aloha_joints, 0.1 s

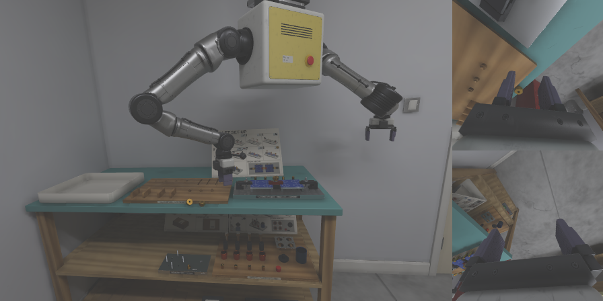R joints -54 0 72 113 51 -90 -11, -119 -560 1037, 1 0 -100, -76 -65 -1, 94. L joints 5 59 -91 128 5 -69 -6, 67 244 917, 0 0 -100, -100 9 0, 44. Torso joints 759. Base. Camera -714 638 1228, 87 -45 -20, -47 -88 -4
[0.094, 1.022, -1.593, 2.227, 0.083, -1.203, -0.103, 0.46, -0.941, -0.001, 1.260, 1.976, 0.885, -1.576, -0.200, 1.00, 0.759, 0.000, 0.000, 0.000]

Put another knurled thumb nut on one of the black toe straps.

[0.061, 1.095, -1.540, 2.212, 0.101, -1.117, 0.144, 0.46, -0.941, -0.001, 1.260, 1.977, 0.884, -1.575, -0.201, 1.00, 0.759, 0.000, 0.000, 0.000]
